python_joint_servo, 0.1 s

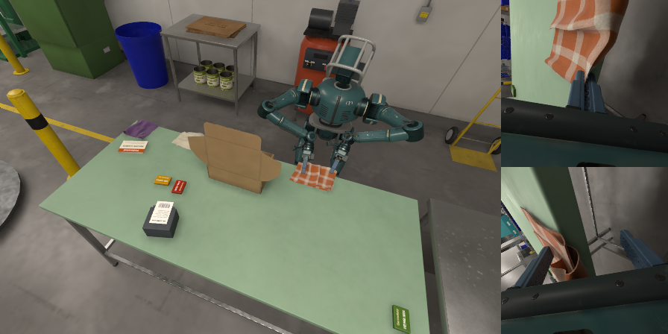R joints 96 31 -117 125 -155 74 22, 482 -75 793, 78 10 -61, -62 0 -79, 100. L joints 110 31 -123 133 29 -69 28, 460 72 837, 78 -18 -60, -61 0 -79, 4. Torso joints 247. Base. Camera 1479 -47 1857, -64 -22 -74, -36 93 2
right.servo_j([1.670, 0.537, -2.047, 2.182, -2.710, 1.299, 0.380])
right.gripper.move(0.100)
left.servo_j([1.913, 0.539, -2.154, 2.315, 0.507, -1.212, 0.491])
left.gripper.move(0.004)
torso.move(0.247)
base.move(0.000, 0.000, 0.000)

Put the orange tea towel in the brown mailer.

right.servo_j([1.670, 0.548, -2.051, 2.188, -2.712, 1.295, 0.378])
left.servo_j([1.913, 0.539, -2.154, 2.313, 0.510, -1.209, 0.490])
left.gripper.move(0.000)
